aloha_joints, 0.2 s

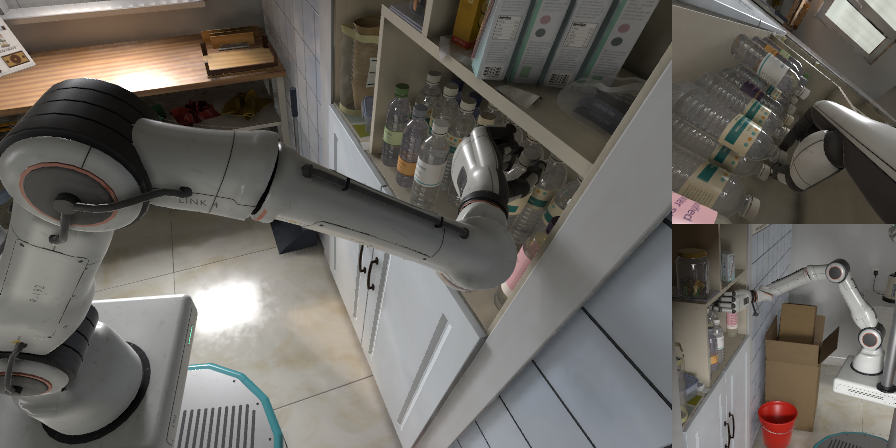R joints 0 28 92 -54 -75 -11, 822 225 221, 92 39 -4, -39 92 1, 12, tips 23 43 176, 22 89 178, 9 64 89, -15 61 80, -31 59 72. Torso joints 479. Base. Camera 440 -268 613, 7 68 -73, 100 -10 1
[-0.003, 0.496, 1.604, -0.942, -1.303, -0.190, 0.09, 0.023, 0.043, 0.176, 0.022, 0.089, 0.178, 0.009, 0.064, 0.089, -0.015, 0.061, 0.080, -0.031, 0.059, 0.072, 0.479, 0.000, 0.000, 0.000]

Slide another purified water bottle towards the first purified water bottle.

[-0.003, 0.497, 1.606, -0.942, -1.304, -0.191, 0.11, 0.023, 0.041, 0.176, 0.022, 0.091, 0.178, 0.009, 0.063, 0.089, -0.015, 0.061, 0.080, -0.030, 0.059, 0.073, 0.479, 0.000, 0.000, 0.000]
